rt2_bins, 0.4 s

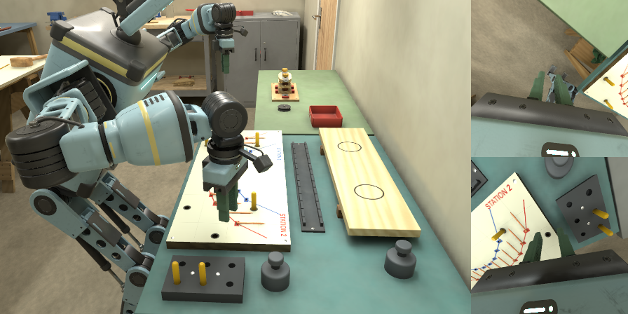R 453 -471 950, 0 1 -100, -32 -95 -1, 30. L 362 378 1023, -1 0 -100, 34 -94 0, 21. Base. Camera 531 -1129 1406, -8 89 -45, 100 8 -2

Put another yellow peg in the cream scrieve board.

0 107 67 127 128 128 107 184 128 128 128 128 128 128 207 128 128 128
